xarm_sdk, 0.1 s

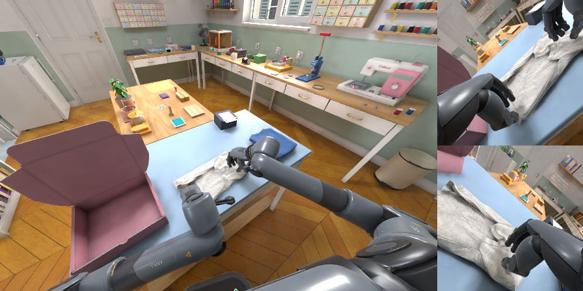R 523 -199 48, 4 3 -100, 90 43 5, 23, tips 16 27 123, 26 69 126, 6 64 124, -14 63 121. L 393 -3 45, 3 2 -100, -97 -25 -3, 22, tips 16 -28 123, 25 -68 126, 6 -64 125, -14 -63 121. Base. Head -14 43. Camera 130 -21 580, 71 -18 -68, -25 -97 0
right.set_servo_cartesian([523.1, -199.4, 48.2, 177.3, -0.5, 115.6])
right.set_gripper_position(200)
right.move_thumb(16.0, 27.5, 123.0)
right.move_index(25.5, 69.1, 125.8)
right.move_middle(5.6, 63.9, 124.3)
right.move_ring(-14.0, 62.7, 120.8)
left.set_servo_cartesian([392.6, -2.7, 45.2, -178.1, 0.9, -75.7])
left.set_gripper_position(192)
left.move_thumb(16.3, -27.7, 123.3)
left.move_index(25.4, -68.1, 125.5)
left.move_middle(5.6, -63.8, 125.0)
left.move_ring(-14.0, -63.3, 121.1)
base.move(0.0, 0.0, 0.0)
head.move(-14.3, 43.0)

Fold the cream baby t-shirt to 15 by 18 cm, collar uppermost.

right.set_servo_cartesian([521.2, -199.0, 46.1, 177.3, -0.5, 115.6])
right.set_gripper_position(271)
right.move_thumb(15.9, 23.6, 122.9)
right.move_index(25.5, 70.1, 124.8)
right.move_middle(5.6, 68.8, 124.4)
right.move_ring(-14.7, 69.2, 121.1)
left.set_servo_cartesian([394.6, -3.2, 43.1, -178.1, 0.9, -75.2])
left.set_gripper_position(266)
left.move_thumb(16.3, -23.0, 123.3)
left.move_index(25.2, -70.4, 124.9)
left.move_middle(5.6, -70.0, 124.0)
left.move_ring(-15.0, -70.2, 121.1)
head.move(-14.2, 42.9)
